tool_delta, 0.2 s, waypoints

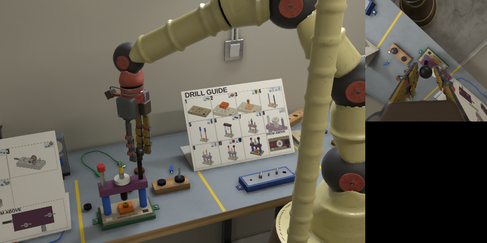R -144 541 910, 0 100 0, -47 0 -88, 43. Base. Camera 765, -1 44 90, 100 3 0

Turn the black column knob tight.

R499500500500500500480 B500500500
